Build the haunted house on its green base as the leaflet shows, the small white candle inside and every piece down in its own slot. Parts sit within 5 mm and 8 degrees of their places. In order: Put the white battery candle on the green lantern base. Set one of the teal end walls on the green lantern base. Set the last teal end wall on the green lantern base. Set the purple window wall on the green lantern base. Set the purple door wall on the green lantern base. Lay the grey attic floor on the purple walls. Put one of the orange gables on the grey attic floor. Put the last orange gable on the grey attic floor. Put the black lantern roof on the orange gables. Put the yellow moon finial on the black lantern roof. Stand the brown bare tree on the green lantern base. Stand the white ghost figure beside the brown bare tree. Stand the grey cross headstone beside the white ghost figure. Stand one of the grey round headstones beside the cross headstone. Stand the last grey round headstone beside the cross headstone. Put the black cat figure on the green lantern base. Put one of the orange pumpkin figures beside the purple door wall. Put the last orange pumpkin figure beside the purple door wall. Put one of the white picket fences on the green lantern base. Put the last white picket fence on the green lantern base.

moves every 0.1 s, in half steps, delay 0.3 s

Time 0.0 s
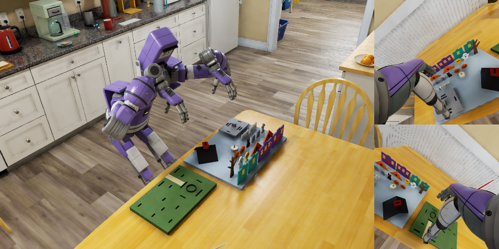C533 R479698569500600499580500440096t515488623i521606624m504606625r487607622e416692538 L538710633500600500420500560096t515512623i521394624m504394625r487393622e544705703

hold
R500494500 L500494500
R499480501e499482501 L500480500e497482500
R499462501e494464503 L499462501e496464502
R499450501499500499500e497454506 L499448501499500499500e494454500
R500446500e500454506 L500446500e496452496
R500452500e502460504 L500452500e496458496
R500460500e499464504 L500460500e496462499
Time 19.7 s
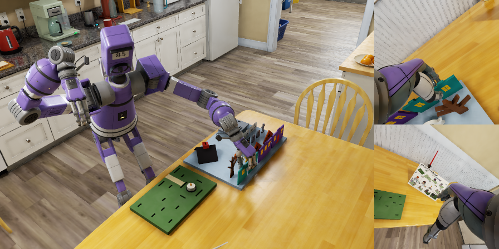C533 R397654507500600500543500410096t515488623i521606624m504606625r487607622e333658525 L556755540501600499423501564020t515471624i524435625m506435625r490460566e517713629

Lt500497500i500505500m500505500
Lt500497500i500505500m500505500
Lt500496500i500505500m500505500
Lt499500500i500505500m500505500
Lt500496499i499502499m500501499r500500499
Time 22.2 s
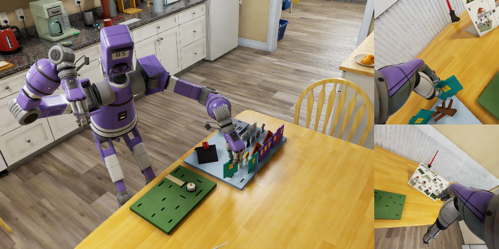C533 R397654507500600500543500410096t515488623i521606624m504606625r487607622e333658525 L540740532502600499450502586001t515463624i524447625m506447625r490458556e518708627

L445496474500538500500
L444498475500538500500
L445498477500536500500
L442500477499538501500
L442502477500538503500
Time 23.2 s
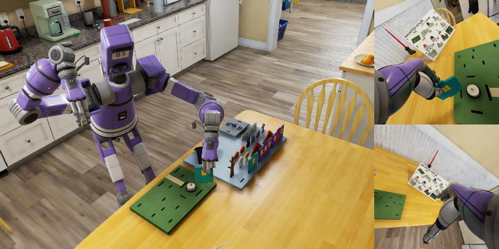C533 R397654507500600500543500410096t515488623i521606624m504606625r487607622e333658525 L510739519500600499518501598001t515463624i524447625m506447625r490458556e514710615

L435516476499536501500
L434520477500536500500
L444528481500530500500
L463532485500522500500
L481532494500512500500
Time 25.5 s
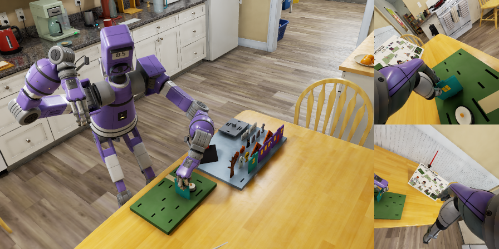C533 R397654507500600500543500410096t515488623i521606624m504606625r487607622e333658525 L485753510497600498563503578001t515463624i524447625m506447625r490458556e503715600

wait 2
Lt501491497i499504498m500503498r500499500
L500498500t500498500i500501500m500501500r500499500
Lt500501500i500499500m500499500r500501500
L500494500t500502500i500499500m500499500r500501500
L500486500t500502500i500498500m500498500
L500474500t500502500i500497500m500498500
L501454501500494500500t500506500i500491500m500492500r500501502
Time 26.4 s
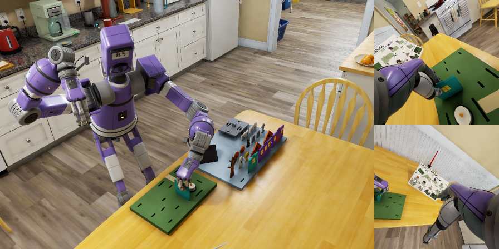C533 R397654507500600500543500410096t515488623i521606624m504606625r487607622e333658525 L485754510497600498563503578004t515464624i524446626m507445625r490457556e503715601

L507438501500488500500t500506500i500491500m500491500r500501505
L526428507500478500500t500504500r500500507
L546428515500470500500r500501506
L565446524500466500500r500501505e534472537
L578466528500464500500
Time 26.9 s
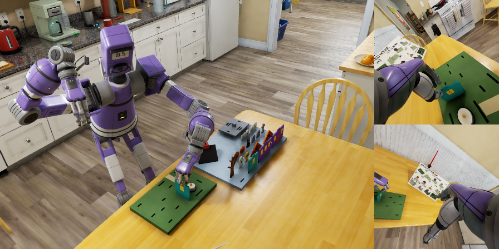C533 R397654507500600500543500410096t515488623i521606624m504606625r487607622e333658525 L486744510497600498559503580017t515470624i524437625m507438625r490459558e505712601

L582482532497462500500
L579494535497462500500
L575502536499464499500
L574504538500462500500
L570506540500462500500
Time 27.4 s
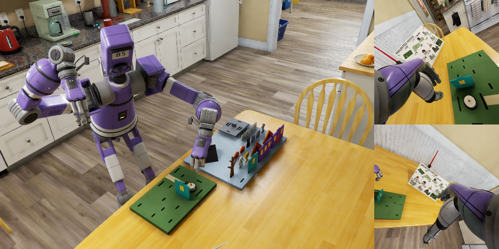C533 R397654507500600500543500410096t515488623i521606624m504606625r487607622e333658525 L503732516499600496531504595022t515472624i524435625m507435625r490460566e513706611

L570510540499462499500
L567510540499464499500
L568510541499462499500e513496545
L565510541499462499500e512494543
L565510541499464499500
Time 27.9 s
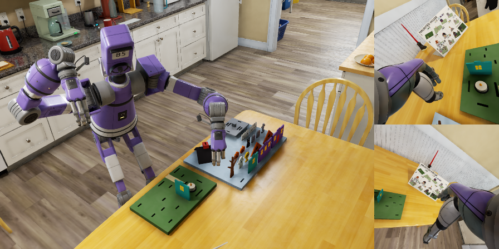C533 R397654508500600500543500410096t515488623i521606624m504606625r487607622e333658525 L523733527500600495497505600022t515472624i524435625m507435625r490460566e518707624

L567510542499464499500
L571512544500462500500
L571512544500462500500
L571516547499462499500
L574520549499464499500
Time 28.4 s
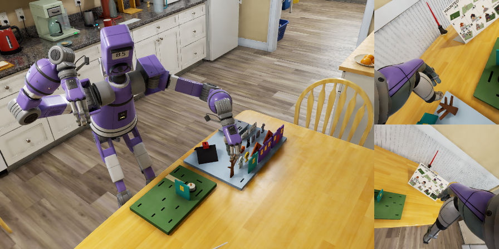C533 R397654507500600500543500410096t515488623i521606624m504606625r487607622e333658525 L541735538503600494463507593022t515472624i524435625m507435625r490460566e520707635

L574526549499464499500
L567540542499466499500
L554550533499472499500
L532554521501480499500e497510506
L512552508501490499500
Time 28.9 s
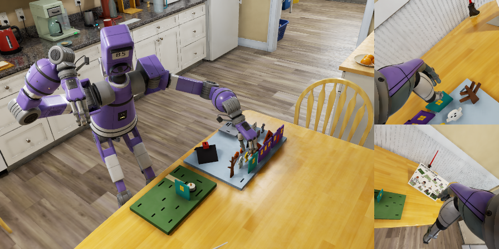C533 R397654508500600500543500410096t515488623i521606624m504606625r487607622e333658525 L561740551505600494433508574022t515472624i524435625m507435625r490460566e521708643

L501540501
L500528500
L500514500
hold
hold
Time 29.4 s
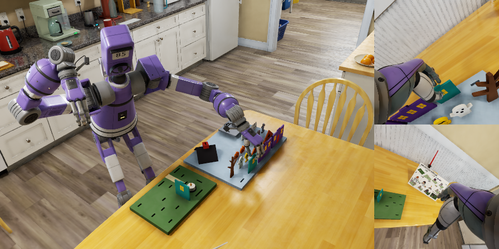C533 R397654507500600500543500410096t515488623i521606624m504606625r487607622e333658525 L568753556507600495423508563022t515472624i524435625m507435625r490460566e520711644

hold
Lt500495500i500505500m500505500
hold
Li500506500m500505500
Lt500496500i500506500m500505500
Lt500496500i500506500m500505500
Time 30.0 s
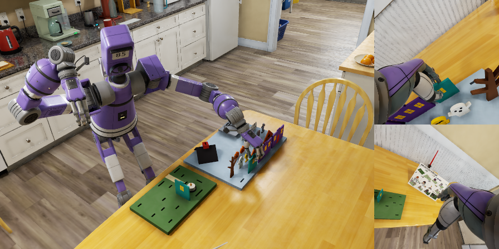C533 R397654508500600500543500410096t515488623i521606624m504606625r487607622e333658525 L568755556507600495423509563017t515469624i524437626m507437625r490460566e520711644

Lt500496500i500506500m500505500
Lt500496500i500506500m500505500
Lt500501500i500502499m500505500
Lt501495498i499504498m499502499
Lt501488496i498506497m499503497r500499498
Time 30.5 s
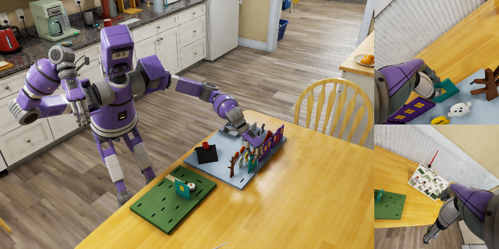C533 R397654508500600500543500410096t515488623i521606624m504606625r487607622e333658525 L568755556507600495423509563004t515464624i524445626m507444625r490460566e520711644

Lt502482494i499504497m499503497r500500497
Lr500500497
Li498506496r500500497
L500494500t501487496m500505498r500500497
L500484500r500500497
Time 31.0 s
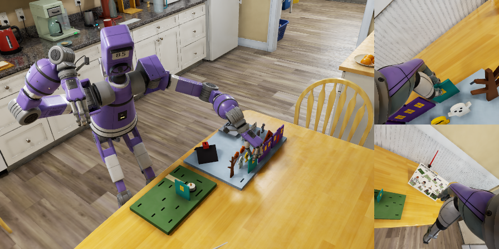C533 R397654507500600500543500410096t515488623i521606624m504606625r487607622e333658525 L568755556507600495423509563002t515464624i524448626m506447624r490460564e520711644

L499466499500502500500
L497448497500508500500r500499497
L493432493500518500500
L485418489499528501500
L477416484499534501500t502487495r500499499
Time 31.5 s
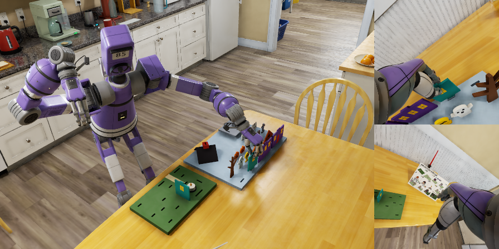C533 R397654507500600500543500410096t515488623i521606624m504606625r487607622e333658525 L568750555507600495424509564001t515462624i524446625m506446625r490460559e520710644

L471420481500536500500
L464428480500536500500
L457436482500536500500r500499499
L450446487500536500500
L443454491500536500500e503482500
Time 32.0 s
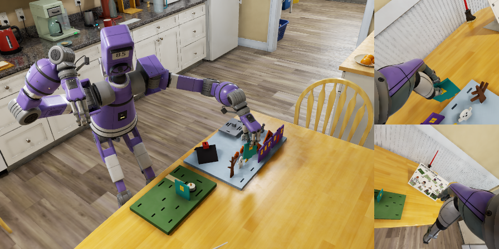C533 R397654508500600500543500410096t515488623i521606624m504606625r487607622e333658525 L563729552505600493444509583001t515462624i524446625m506446625r490458557e522704643

L438470497501536501500
L434486501500536503500
L431502502500536503500
L432512500500536500500
L435520497500536500500
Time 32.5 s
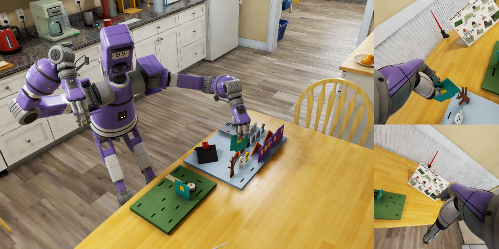C533 R397654508500600500543500410096t515488623i521606624m504606625r487607622e333657525 L548717549503600492475509596001t515462624i524446625m506446625r490457556e523699642

L433528493500536503500
L436530487500536503500
L440534483500536500500
L440538480500536500500
L437540477501536501500
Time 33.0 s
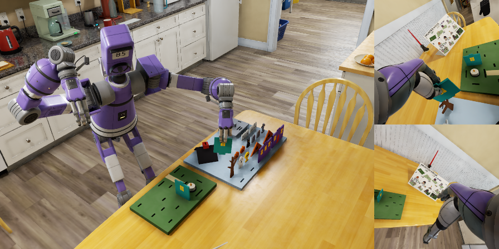C533 R397654508500600500543500410096t515488623i521606624m504606625r487607622e333658525 L529722548499600491508509599001t515462624i524446625m506446625r490457556e522702644

L438542476501536501500
L439550474500536500500e490522466
L444554473499534501500e489522468
L449554475499532501500
L461554480500526500500
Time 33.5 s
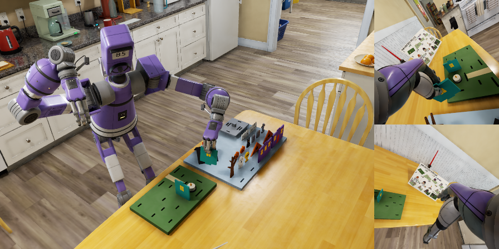C533 R397654508500600500543500410096t515488623i521606624m504606625r487607622e333658525 L514731543497600492537508592001t515462624i524446625m506446625r490457556e520708637

L475550488500520500500
L487544493500512500500
L497530497
L500516500500502500500
L500508500
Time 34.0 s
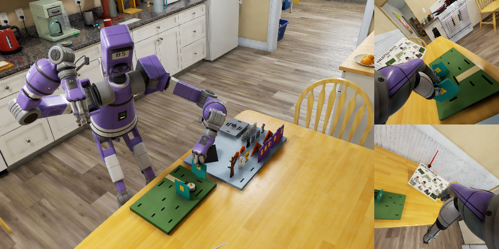C533 R397654507500600500543500410096t515488623i521606624m504606625r487607622e333658525 L502747537494600493562509578001t515462624i524446625m506446625r490457556e517715629

hold
L500500500
hold
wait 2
L500500500499498499500
L497500500497496492500
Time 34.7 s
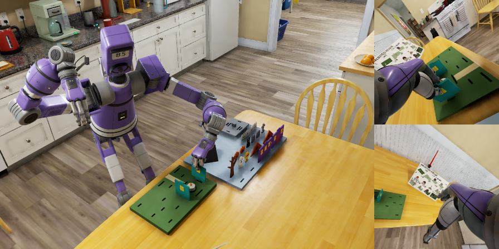C533 R397654508500600500543500410096t515488623i521606624m504606625r487607622e333658525 L502750537494600493563509577001t515462624i524446625m506446625r490457556e516717629

L496502499495494487500t501487496i499507498m499506497
L496506499497496492500
L500510500
L501512501
L500512500
L500512500
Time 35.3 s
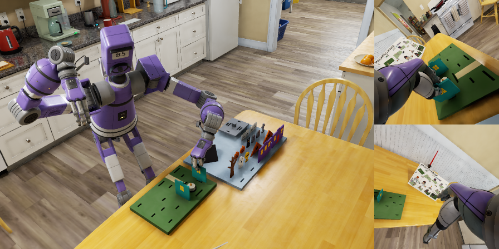C533 R397654508500600500543500410096t515488623i521606624m504606625r487607622e333658525 L501750537501600491561507579001t515462624i524447626m506446625r490457556e516717631

L500510500
L500508500
hold
hold
L500500500t501491497i499504498m500504498
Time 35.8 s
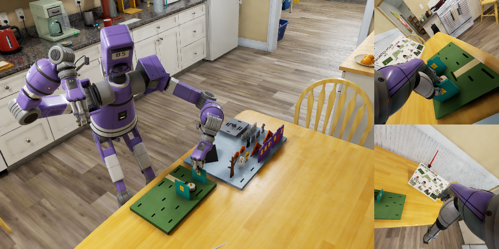C533 R397654507500600500543500410096t515488623i521606624m504606625r487607622e333658525 L502754537501600491560507579001t515463624i524447626m506446625r490457556e515718631

Lt500498500i500501500m500501500
L500498500t500501500i500499500m500499500
L500496500t500501500i500499500m500498500
L500488500t500502500i500498500m500498500
L500474500499498499500t500502500i500497500m500497500
L503454500499494499500t500506500i500491500m500494500r500501502
L510438498500490500500t501506500i499490500m500492500r500501505
L531430499501480501500r500501505
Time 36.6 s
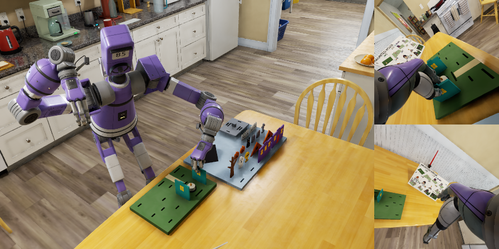C533 R397654507500600500543500410096t515488623i521606624m504606625r487607622e333658525 L501753537501600491561507579006t514465625i525445626m506443625r490457556e516718631

L555430499500470503500i499497500r500501506
L575448510499464501500r500501505
L584470520499464501500r500501504
L583488530499464501500e512480543
L579500538500462503500
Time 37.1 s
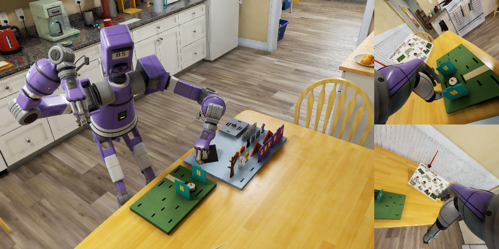C533 R397654507500600500543500410096t515488623i521606624m504606625r487607622e333658525 L506739537502600491551507586021t515471625i524435626m506435625r490458561e518711631

L573506542500462503500
L571510544500464500500
L571508544500464500500
L568510544499462501500
L570508542499462501500
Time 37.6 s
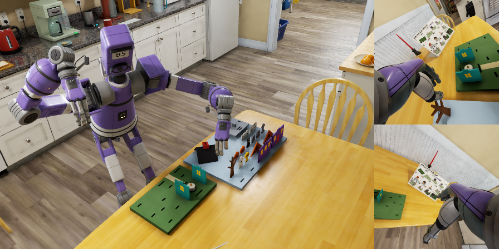C533 R397654508500600500543500410096t515488623i521606624m504606625r487607622e333658525 L529734545503600491515508598022t515471625i523434626m506435625r490460566e521707643

L568506541499464501500
L568506541500464500500
L570504542500462500500
L570504542500462500500
L573504542499464501500
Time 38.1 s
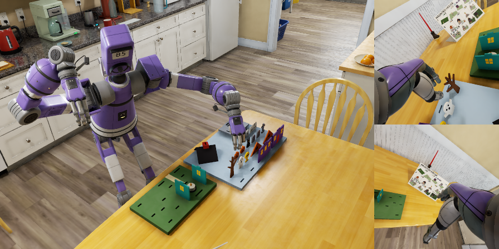C533 R397654508500600500543500410096t515488623i521606624m504606625r487607622e333658525 L548736557504600491481509598022t515471625i523434626m506435625r490460566e521705654

L575506542500464503500e500488511
L577510543501462501500
L580516543500462500500
L578526545500464500500
L567540537500468500500
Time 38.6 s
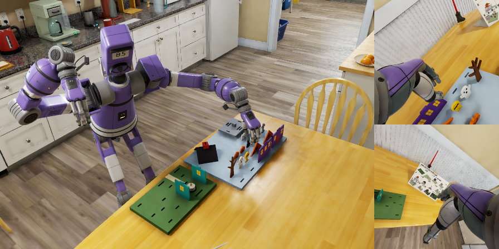C533 R397654508500600500543500410096t515488623i521606624m504606625r487607622e333658525 L566737567506600492452509587022t515471625i523434626m506435625r490460566e521703659

L552552529500474500500
L528556514500482500500
L512552505500490500500
L500540500
L500526500
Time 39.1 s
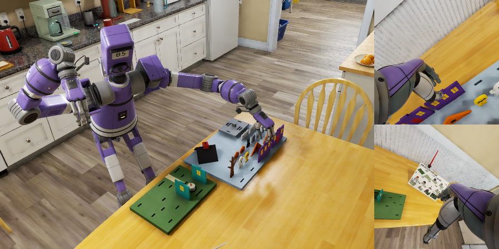C533 R397654508500600500543500410096t515488623i521606624m504606625r487607622e333658525 L586746579506600495425508566022t515471625i523434626m506435625r490460566e521704657

L500512500
hold
hold
hold
Lt500494500i500506500m500505500
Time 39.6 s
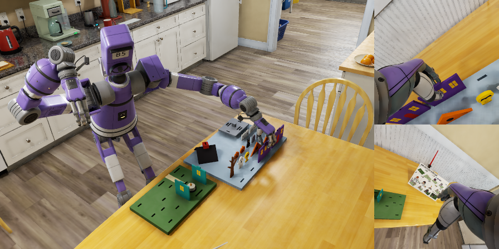C533 R397654508500600500543500410096t515488623i521606624m504606625r487607622e333658525 L588755579506600495422508563022t515471625i523434626m506435625r490460566e520708656

hold
Lt500494500i500507500m500505500
Lt500495500i500507500m500505500
Lt500495500i500507500m500505500
Lt500495500i500507499m500505500
Lt500499500i500503499m500505500
